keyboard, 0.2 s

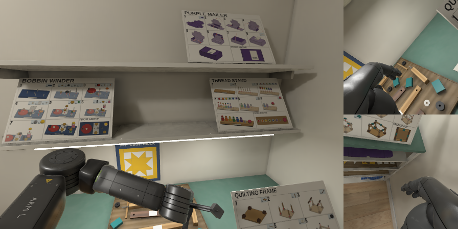R 459 467 16, -15 97 -21, 53 26 81, 96, tips 15 -12 123, 21 106 124, 4 106 125, -13 107 122, -28 104 102. L 53 465 411, 3 99 14, -23 14 -96, 96, tips 15 12 123, 24 -105 124, 6 -106 125, -10 -40 66, -22 -39 60. Base. Head 24 13. Camera 670, 0 22 98, 100 0 0

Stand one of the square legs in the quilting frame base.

R> a1 L> a1 B 4 -5 -0.3
